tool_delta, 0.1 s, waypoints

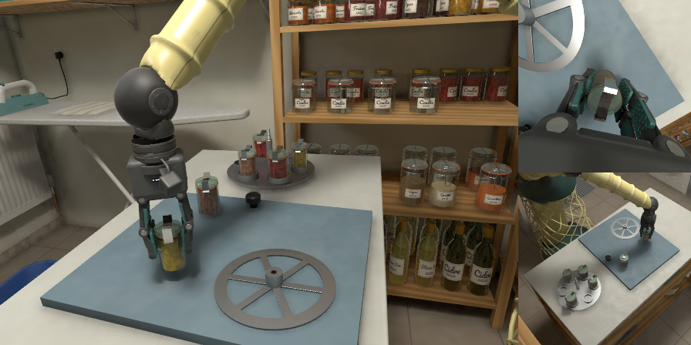R -165 318 523, -1 100 0, -98 -1 -20, 42. Base. Camera 410, -2 37 93, 100 6 0

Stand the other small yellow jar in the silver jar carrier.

R499499480500500500491 B500500500
